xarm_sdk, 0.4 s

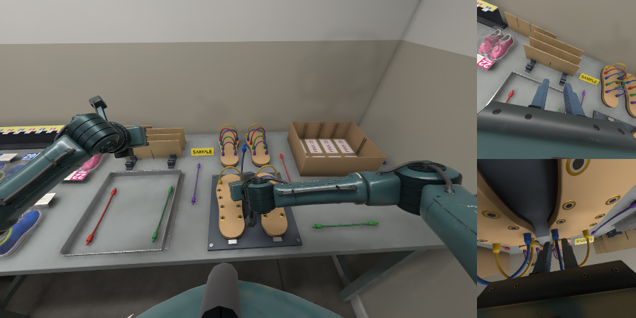R 528 -48 66, 76 13 -64, -18 98 -1, 21. L 582 268 214, 76 12 -63, 17 -98 2, 30. Base. Camera 113 -6 539, 75 -5 -66, -7 -100 0
right.set_servo_cartesian([527.6, -48.0, 66.1, -179.5, 50.5, -169.2])
right.set_gripper_position(159)
left.set_servo_cartesian([581.6, 268.2, 213.6, 178.5, -50.7, 11.1])
left.set_gripper_position(229)
base.move(0.0, 0.0, 0.0)

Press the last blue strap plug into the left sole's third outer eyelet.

right.set_servo_cartesian([501.1, -56.1, 106.0, -187.6, 55.0, -167.6])
left.set_servo_cartesian([581.7, 268.5, 213.4, 178.5, -50.7, 11.1])
base.move(-0.1, 0.1, 0.0)
